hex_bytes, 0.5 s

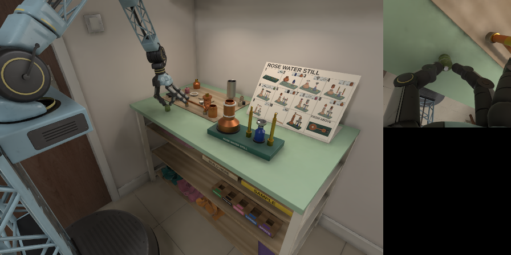R -173 478 1098, 10 99 -3, 97 -10 -23, 18, tips 0 -21 175, 30 122 159, 0 20 178, -30 124 157. Base. Camera 1285, -3 52 86, 100 5 0

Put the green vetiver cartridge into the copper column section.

8027E97F6800800800DE68007F2801800800800800800800800800800800800800
